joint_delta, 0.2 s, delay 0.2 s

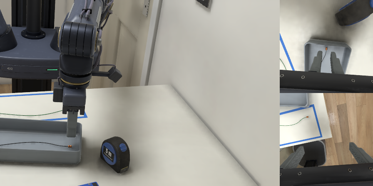R joints 5 19 5 87 -22 76 6, 471 -290 165, 0 0 -100, 0 -100 0, 110. L joints -18 73 -15 24 -5 88 97, 674 72 59, 0 0 -100, 99 -10 0, 20. Torso joints 416. Camera 1480 -38 616, -84 27 -48, 23 96 14

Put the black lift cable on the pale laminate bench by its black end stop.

L504506500538500455501500
